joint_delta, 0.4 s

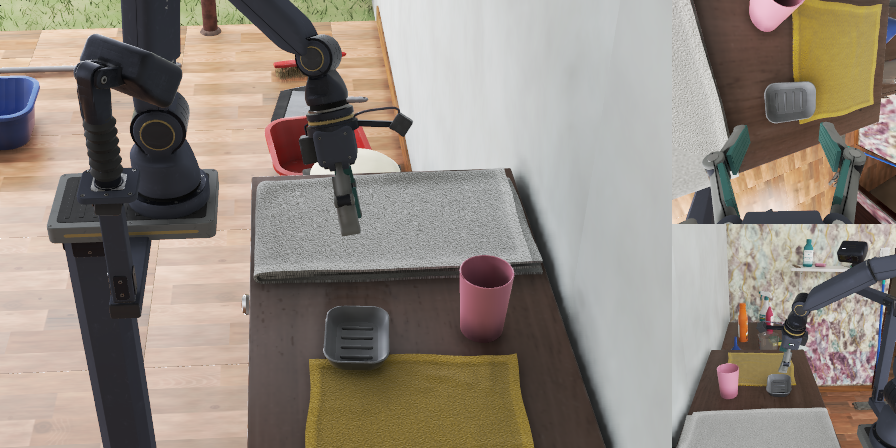R joints 2 -1 -33 123 -23 38 -16, 386 -254 1111, 17 -39 -90, -9 -92 38, 79. Camera 305 -1432 1970, 4 81 -59, 100 -5 0

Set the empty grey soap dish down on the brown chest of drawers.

R500497501493500511498517
